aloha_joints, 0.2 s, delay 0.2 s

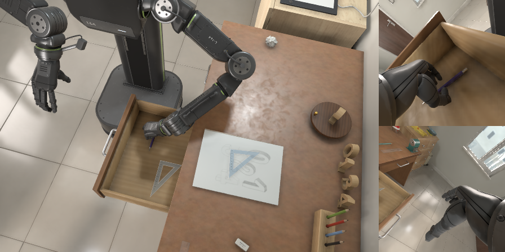R joints 141 15 -114 105 -82 67 -94, 473 20 402, 0 0 -100, 100 0 0, 81, tips 13 -10 103, 18 89 104, 3 90 105, -11 90 102, -24 88 86. L joints 36 69 -69 110 98 -47 -67, 357 228 7, 0 0 -100, 0 100 0, 11, tips 15 -22 91, 14 -56 92, 5 -36 62, -9 -34 55, -18 -33 50. Torso joints 575. Camera 817 455 1142, -42 -8 -90, -26 97 4
[0.623, 1.206, -1.210, 1.922, 1.711, -0.818, -1.174, 0.14, 0.015, -0.022, 0.091, 0.014, -0.056, 0.092, 0.005, -0.036, 0.062, -0.009, -0.034, 0.055, -0.018, -0.033, 0.050, 2.455, 0.256, -1.985, 1.835, -1.426, 1.177, -1.640, 1.00, 0.013, -0.010, 0.103, 0.018, 0.089, 0.104, 0.003, 0.090, 0.105, -0.011, 0.090, 0.102, -0.024, 0.088, 0.086, 0.575]

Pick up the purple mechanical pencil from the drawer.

[0.621, 1.192, -1.238, 1.894, 1.718, -0.793, -1.202, 0.14, 0.015, -0.022, 0.091, 0.014, -0.056, 0.092, 0.005, -0.036, 0.063, -0.009, -0.034, 0.055, -0.018, -0.033, 0.050, 2.454, 0.255, -1.984, 1.832, -1.425, 1.178, -1.642, 1.00, 0.013, -0.010, 0.103, 0.018, 0.089, 0.104, 0.003, 0.090, 0.105, -0.011, 0.090, 0.102, -0.024, 0.088, 0.086, 0.575]
